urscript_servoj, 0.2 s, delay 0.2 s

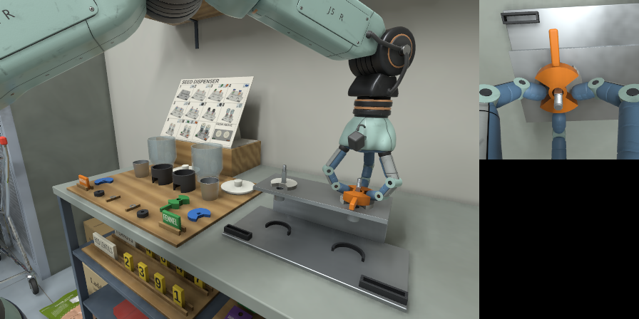R joints 37 47 57 4 72 -94, 503 -382 123, -3 0 -100, 55 83 -2, 35, tips 0 -26 132, 22 12 132, -22 12 132. Torso joints 276. Base. Camera 15 -434 311, 80 54 -26, 56 -83 0
servoj([0.6375, 0.8124, 0.9975, 0.0676, 1.2508, -1.6439])
rq_move(193)
set_thumb([0.000, -0.026, 0.132])
set_index([0.022, 0.012, 0.132])
set_middle([-0.022, 0.012, 0.132])
set_torso([0.276])
set_base([0.000, 0.000, 0.0000])

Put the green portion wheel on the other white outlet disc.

servoj([0.6379, 0.8094, 0.9943, 0.0675, 1.2570, -1.6438])
rq_move(186)
set_thumb([0.000, -0.027, 0.133])
set_index([0.024, 0.013, 0.132])
set_middle([-0.024, 0.014, 0.133])
